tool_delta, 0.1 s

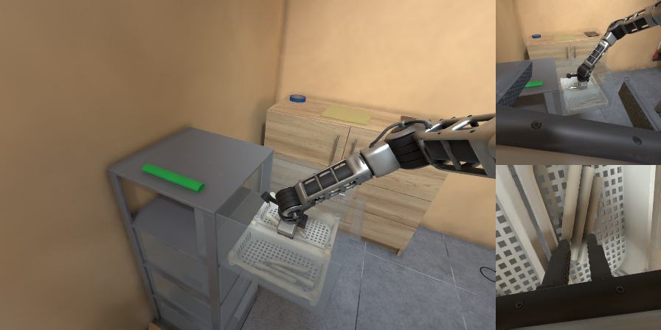R 165 568 549, 22 87 43, 40 -49 78, 22. L -217 125 96, 64 7 77, 73 25 -63, 110. Camera 619, 2 52 85, 100 -4 0

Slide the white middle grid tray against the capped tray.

R500496498500500500501 L500500500
